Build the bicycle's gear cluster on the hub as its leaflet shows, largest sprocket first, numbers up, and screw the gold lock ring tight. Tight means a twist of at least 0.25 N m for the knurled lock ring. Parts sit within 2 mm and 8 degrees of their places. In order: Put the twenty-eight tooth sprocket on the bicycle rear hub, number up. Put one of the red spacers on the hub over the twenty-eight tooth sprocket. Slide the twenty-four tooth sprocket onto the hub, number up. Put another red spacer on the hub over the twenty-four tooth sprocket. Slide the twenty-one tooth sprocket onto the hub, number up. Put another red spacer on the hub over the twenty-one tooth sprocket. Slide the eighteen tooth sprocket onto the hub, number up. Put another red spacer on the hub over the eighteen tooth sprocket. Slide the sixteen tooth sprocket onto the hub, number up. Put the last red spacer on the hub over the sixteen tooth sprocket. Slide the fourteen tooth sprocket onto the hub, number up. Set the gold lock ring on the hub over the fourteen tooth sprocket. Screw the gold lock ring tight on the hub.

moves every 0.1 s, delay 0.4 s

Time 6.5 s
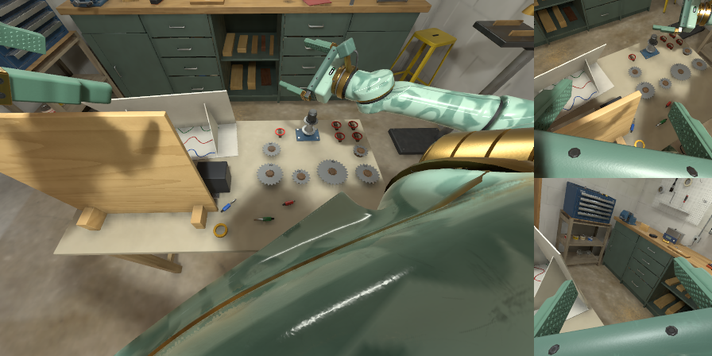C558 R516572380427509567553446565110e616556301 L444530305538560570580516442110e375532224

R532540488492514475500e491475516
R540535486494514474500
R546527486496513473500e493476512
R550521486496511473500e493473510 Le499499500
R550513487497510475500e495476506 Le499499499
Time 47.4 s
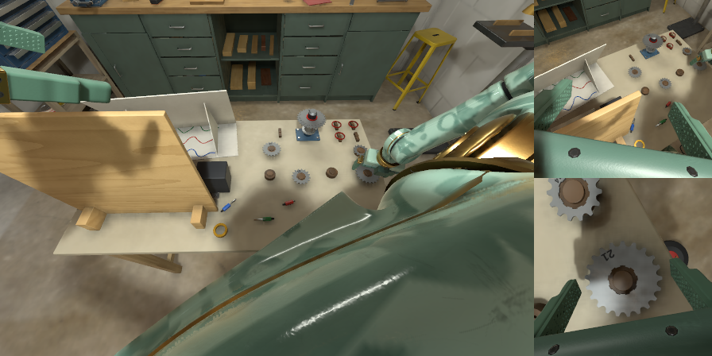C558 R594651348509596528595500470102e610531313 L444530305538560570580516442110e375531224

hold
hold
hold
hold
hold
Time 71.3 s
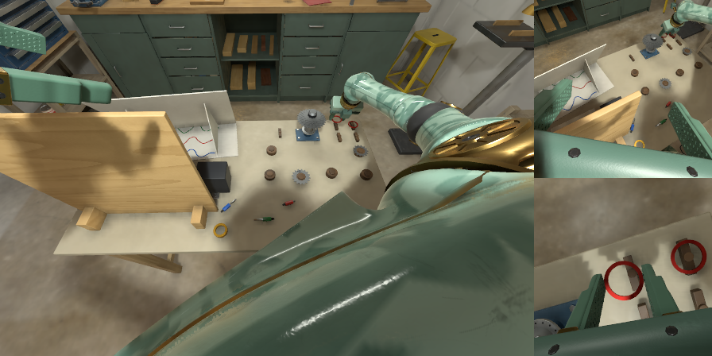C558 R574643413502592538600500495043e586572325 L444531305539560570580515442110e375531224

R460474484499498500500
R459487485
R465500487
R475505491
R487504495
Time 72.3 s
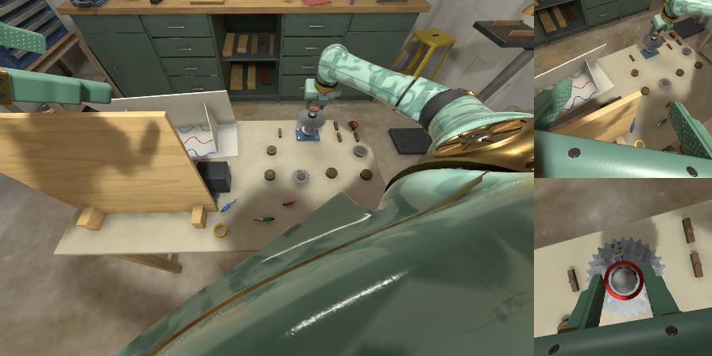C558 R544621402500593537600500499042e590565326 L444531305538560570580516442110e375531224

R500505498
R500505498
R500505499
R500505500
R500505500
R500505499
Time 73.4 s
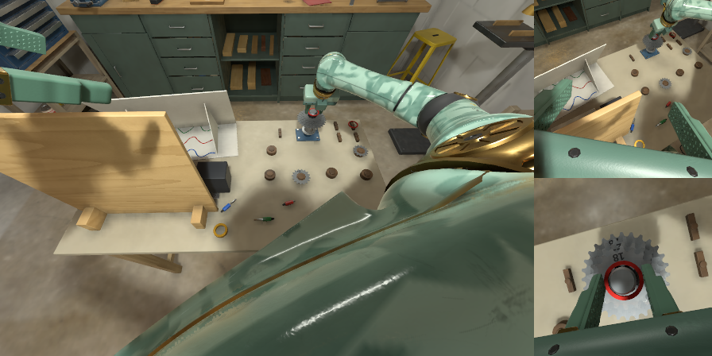C558 R544626401500593537600500499042e590567325 L444531305538560570580516442110e375531224

R501503500
hold
hold
hold
R500500499500500500528
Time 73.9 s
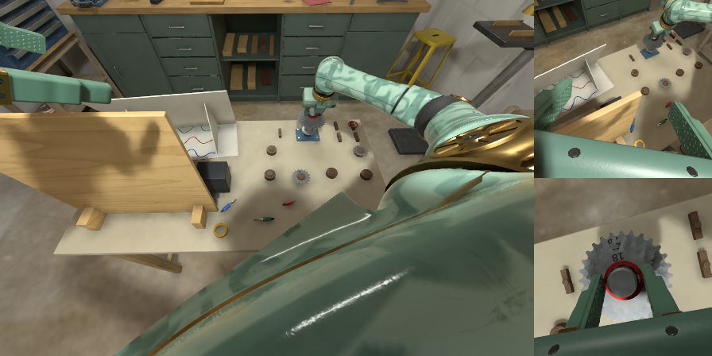C558 R544628401500593537600500499042e589568325 L444531305538560570580516442110e375531224

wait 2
R501500500
R500492498
R499477494
R496473481500499500512
R492483464499498500500
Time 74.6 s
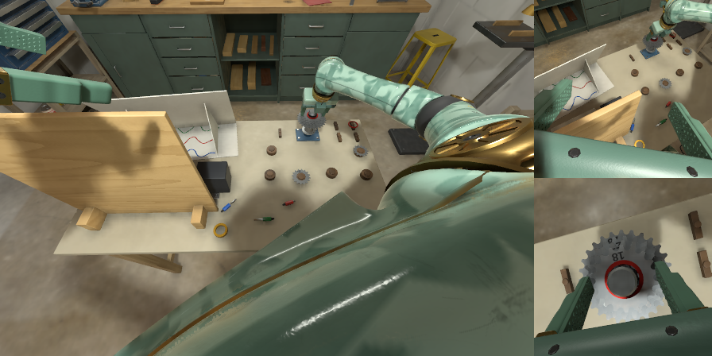C558 R544628401500593537600500499070e589568325 L444531305539560570580516442110e375531224

R489499451498496500500e520489489
R488512448497495500500
R489522449497495500500
R489526451497495499500
R489529451496495500500
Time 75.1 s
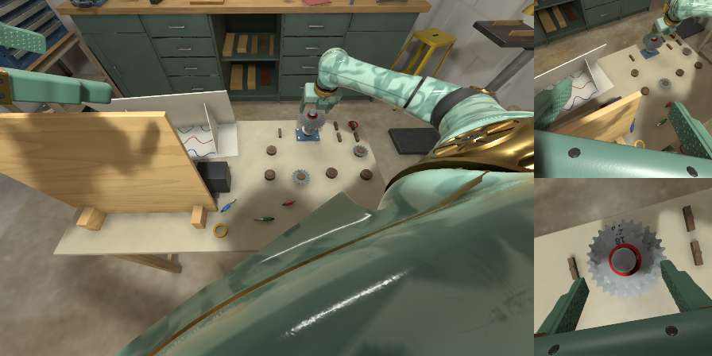C558 R542620393500593537600500500082e595562323 L444531305539560570580515442110e375531224

R489529452496495500500
R490528455497496500500
R490527457498496500500
R492523463498497500500
R494517472
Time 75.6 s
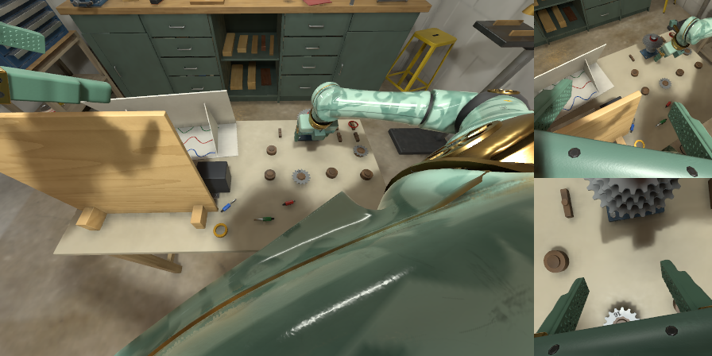C558 R536629369498594534600500508082e601561318 L444530305539560570580515442110e375531224

R496511482
R498505492
hold
hold
hold
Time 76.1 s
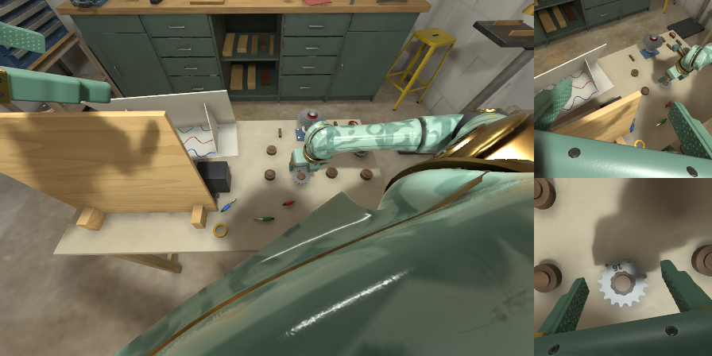C558 R531643346496596529599500515082e601568315 L444530305539560570580516442110e375531224

R500509500
R499518500
R499518500
R500513500
R500507499
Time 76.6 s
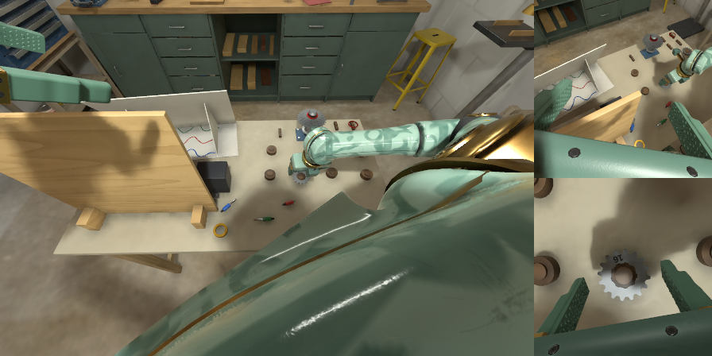C558 R531645344496596529599500515082e601570314 L444530305538560570580516442110e375531224

R500502499
hold
R501499500500500500473
hold
hold
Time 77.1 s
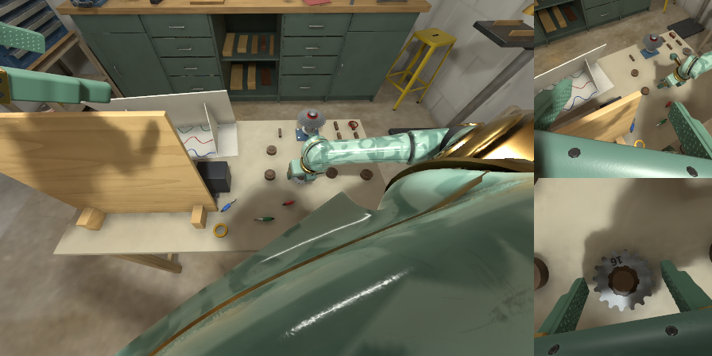C558 R531652344496596529599500515082e599574312 L444530305538560570580516442110e375531224

R500500500
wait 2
R500491502
R501481507
R504474517500502500500
R507471527500503500500
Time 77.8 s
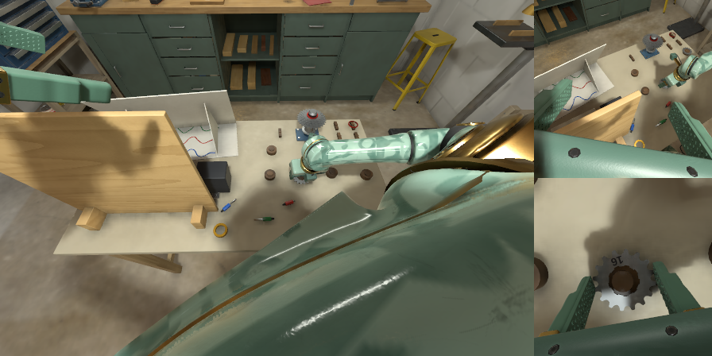C558 R531652344496596529599500515066e599574313 L444530305539560570580516442110e375531224

R509470535500505500500
R509471539500506500500
R509471540500506500500
R510470541500506500500
R510471541500506500500
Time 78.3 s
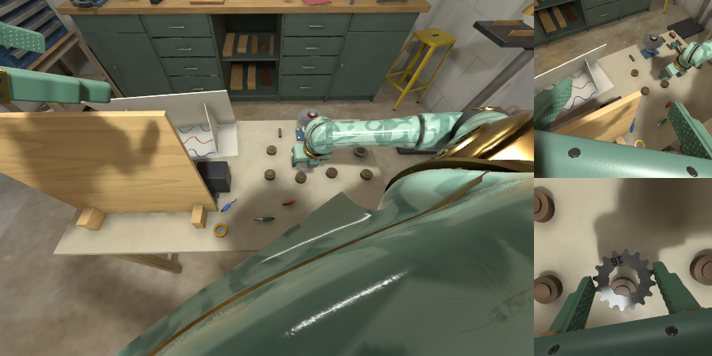C558 R533641353496596529599500512066e601567316 L444530305539560570580516442110e375531224

R510473542500506500500
R510477544501507500500
R511481544501506500500
R510489543501504500500
R509497541501503500500
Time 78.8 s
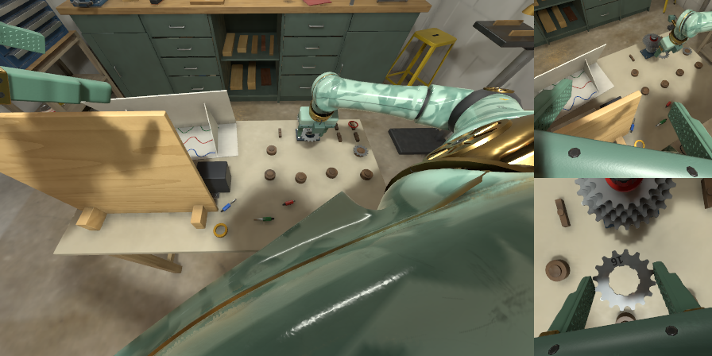C558 R538626375500596529600500500066e599561321 L444530305538560570580516442110e375531224

R507504532
R505506522
R503504511501500499500
hold
hold
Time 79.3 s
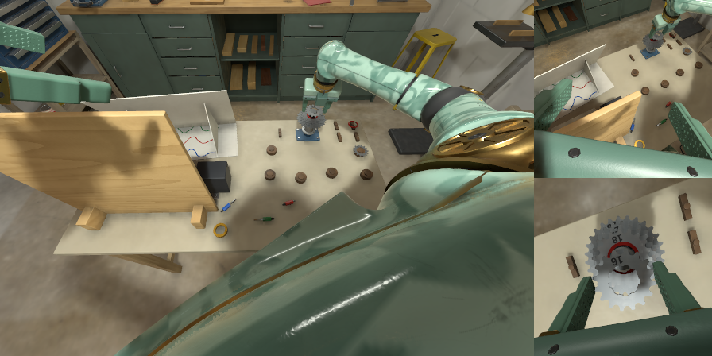C558 R543620396502596529600501492066e590564326 L444530305538560570580516442110e375531224

hold
hold
R500501499
R500503498
R499504498
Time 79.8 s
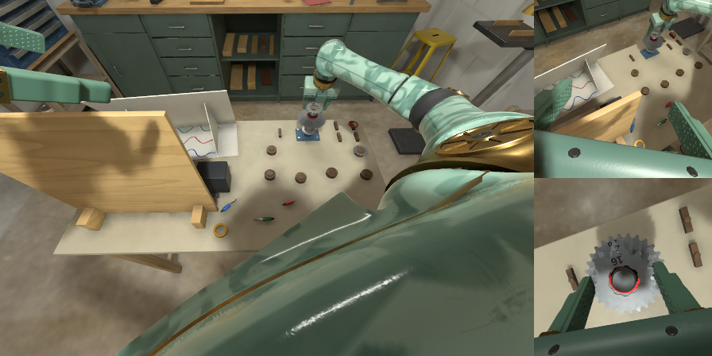C558 R544621402503596529600500492066e586566328 L444530305538560570580516442110e375531224

R499505498
R499505499
R499504499
R500504499
R501504500
R501504500
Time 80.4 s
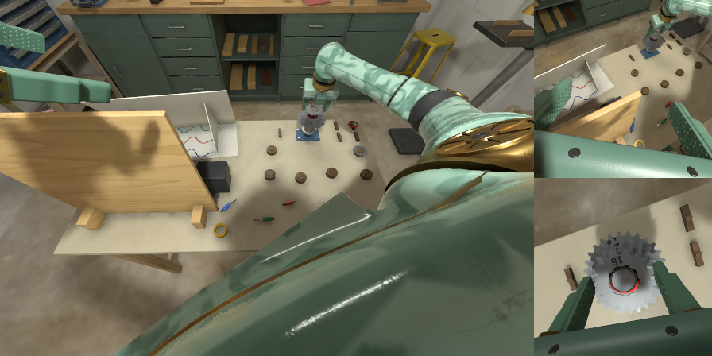C558 R544623401503596529600500492066e586567328 L444530305539560570580516442110e375531224

R500504500
R500504499
R500504499
R501505500
R500504500
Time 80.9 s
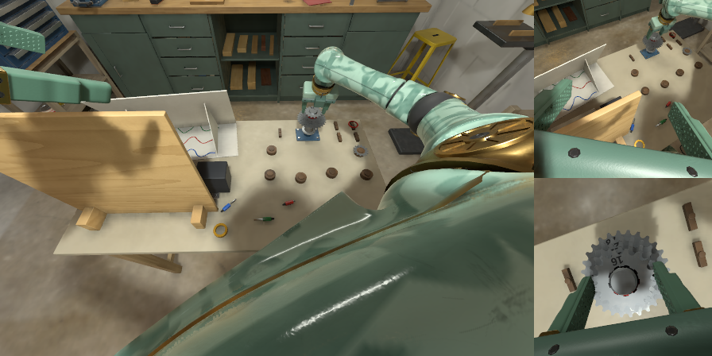C558 R544626401502596529600500492066e586568327 L444530305538560570580516442110e375531224

hold
hold
R500500500500500500512
hold
hold
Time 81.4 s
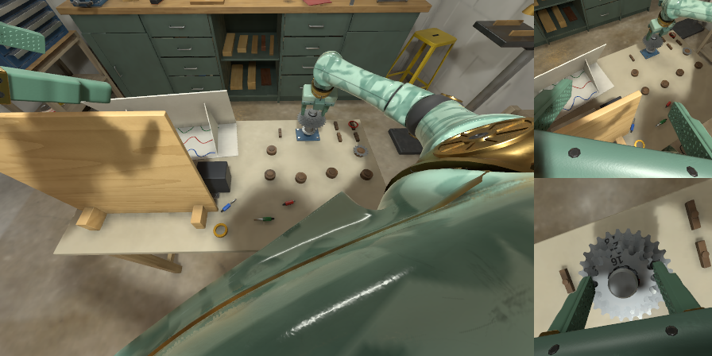C558 R544628401502596529600500492066e586569327 L444530305539560570580516442110e375531224

hold
R501498499
R504486500
R510474502500500500479
R526475506502502500500
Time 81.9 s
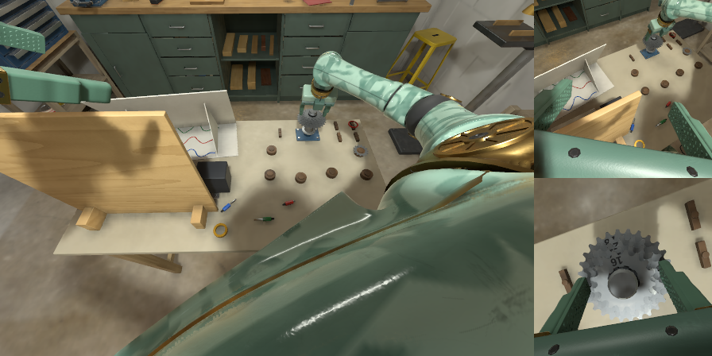C558 R544628401503596529600500492078e585569327 L444530305539560570580516442110e375531224

R541486510503505500500
R550499513504508499500
R551509513506509499500
R548518512506509498500
R546524512506509498500
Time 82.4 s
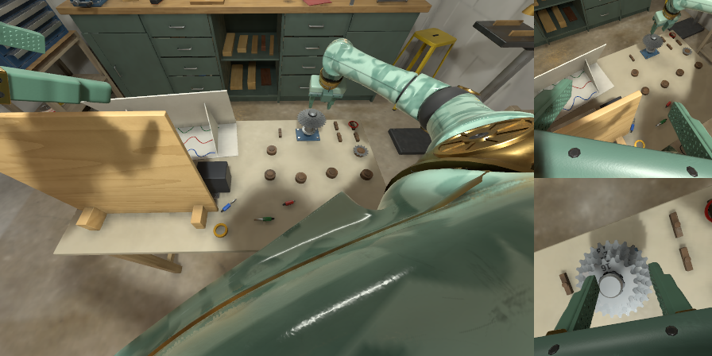C558 R551620403503595531599500490057e590565327 L444530305539560570580515442110e376531224

R544529511506509499500
R542532511506509499500
R539532510506508498500
R534530508506507498500
R527524506504505499500
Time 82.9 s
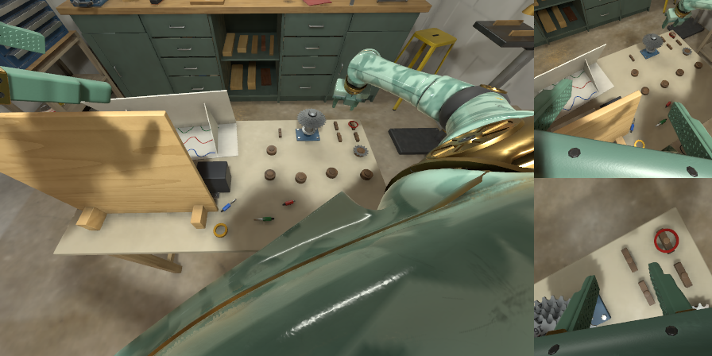C558 R576628410511592539597499474057e596562323 L444530305539560570580515442110e375531224

R520518504
R511510502
hold
hold
hold
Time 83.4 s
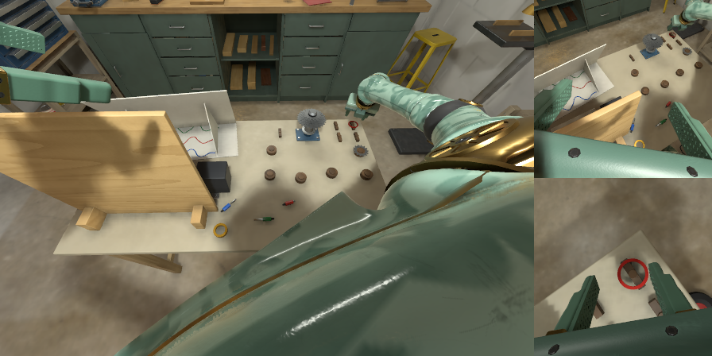C558 R594643414517588544593500463057e593568322 L444530305538560570580516442110e375531224

R500507499
R500514499
R500516500
R500514499
R500511499
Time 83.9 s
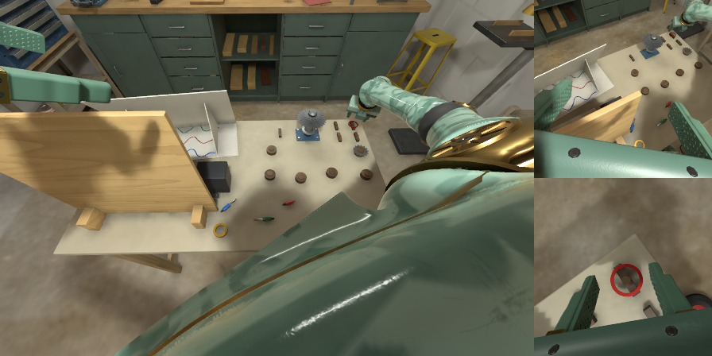C558 R596645415518588545593500463057e591570323 L444530305538560570580516442110e375531224

R501508499
R500504500
hold
hold
R500499499500500500478
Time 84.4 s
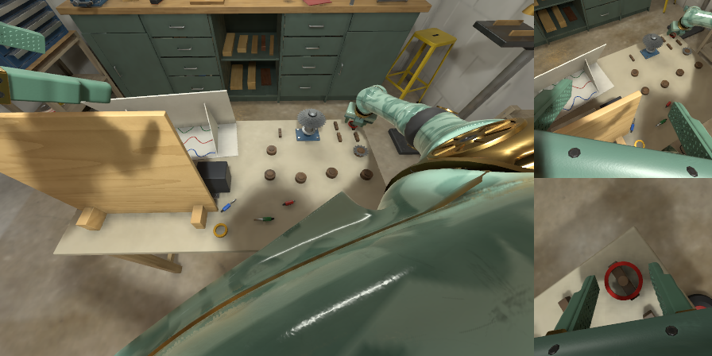C558 R596652414518588544593500463057e586574324 L444530305538560570580516442110e375531224

hold
hold
hold
hold
hold
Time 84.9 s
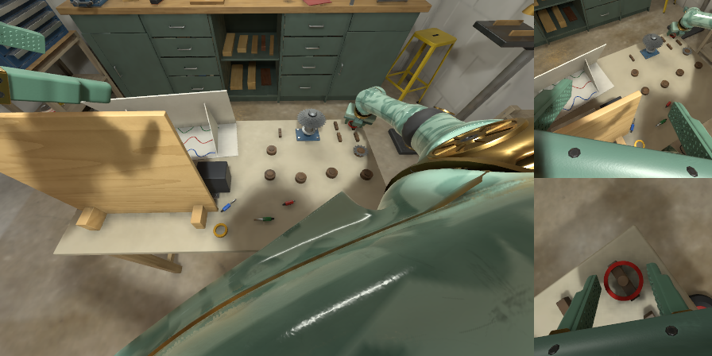C558 R596653414518588544593500463042e585574324 L444530305538560570580516442110e375531224

R498489500500500500490
R493478498
R481470495500497500500
R469467492500493500500
R461465490499491500500
R458465489499490500500
R456465488499490500500
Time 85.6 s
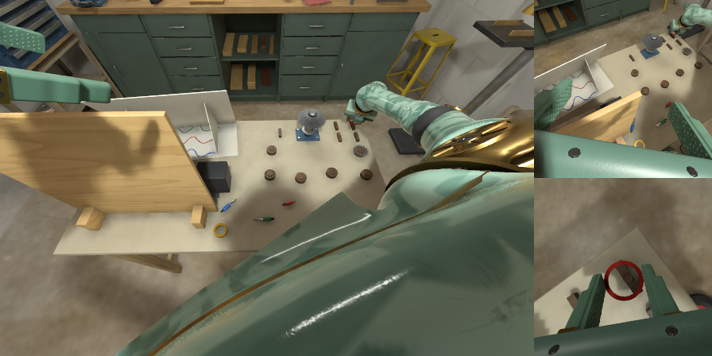C558 R595649414518588545593500462042e589572323 L444530305539560570580515442110e375531224

R455466488500490501500
R453468488500490501500e502494501
R452472488499490501500
R452482488499492500500
R454492489500494500500
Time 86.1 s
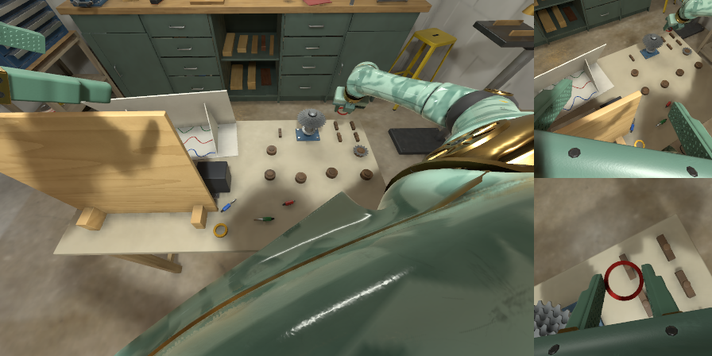C558 R576631409512588547597499477042e599562320 L444530305539560570580515442110e375531224

R463501490
R474505493
R486504496
hold
hold
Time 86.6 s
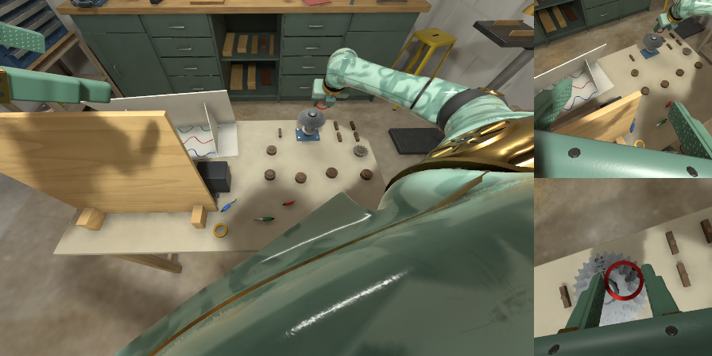C558 R551619403504588548600499492042e596563322 L444530305538560570580516442110e375531224

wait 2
R500500500
R500502500
R500505500
R499506499
R499505499
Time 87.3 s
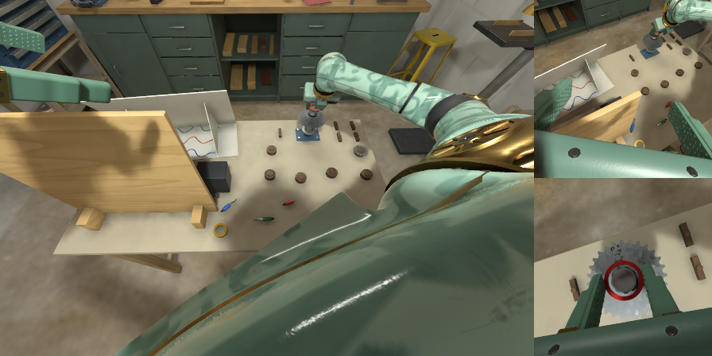C558 R544621401504588548600500493042e593566323 L444530305539560570580516442110e375531224

R500504499
R500504500
R500504500
R500504500
R501504500
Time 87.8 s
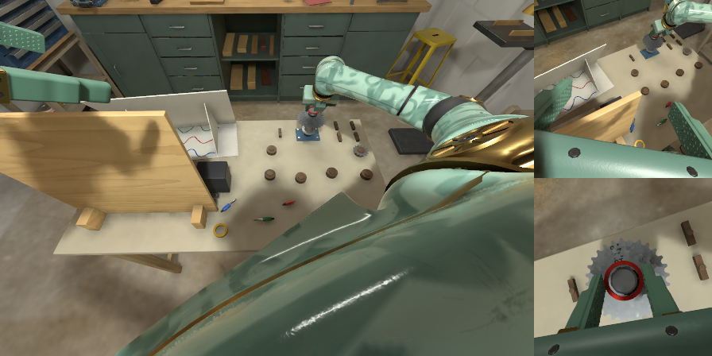C558 R544623401504588548600500493042e592567323 L444530305538560570580516442110e375531224

R501504499
R500504499
hold
hold
hold
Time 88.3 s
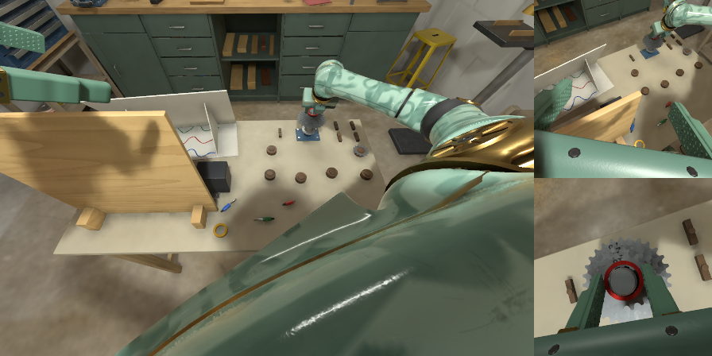C558 R544626401504588548600500493042e592568323 L444530305538560570580516442110e375531224

R500500500500500500528
hold
hold
hold
R501496499
R505484497
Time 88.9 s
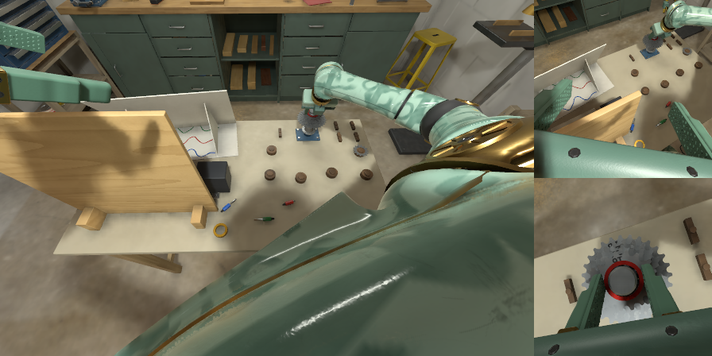C558 R544627401504588548600500493042e592569323 L444530305539560570580516442110e375531224

R513475494500500500504
R528482486498500500500
R541496480496500501500
R546509477496499501500
R545518477495499500500
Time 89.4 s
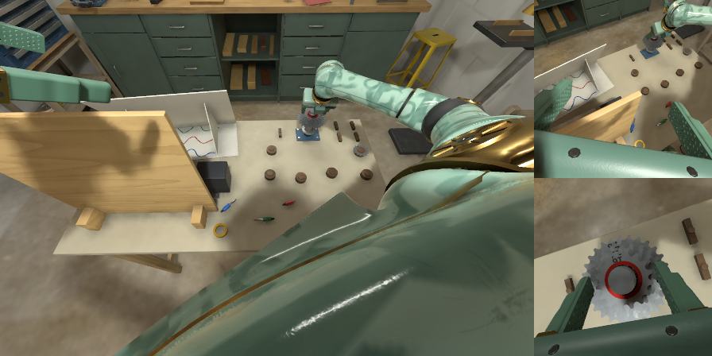C558 R544626401504588548600500493070e593567323 L444530305539560570580515442110e375531224

R543524478495499500500
R542527479495499500500
R541528479495500500500
R541528479495500500500
R539527480495499500500
